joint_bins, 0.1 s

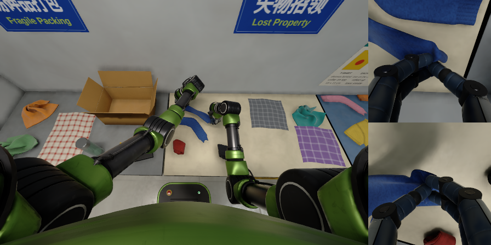R joints -1 2 101 21 -69 148, 536 -179 911, 0 0 -100, -85 -52 0, 0, tips 0 -6 146, 12 4 148, -12 5 147. L joints -27 41 43 -39 -95 -63, 656 10 911, 12 -1 -99, 6 100 0, 0, tips 0 7 146, 12 -4 146, -12 -4 148. Torso joints 726. Base. Head 0 62. Camera 99 -1 1712, 47 0 -89, 0 -100 0

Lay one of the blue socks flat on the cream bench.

127 125 129 127 130 129 0 128 128 128 128 128 128 128 128 128 128 124 133 128 128 127 0 128 128 128 128 128 128 128 128 128 128 128 128 128 128 128
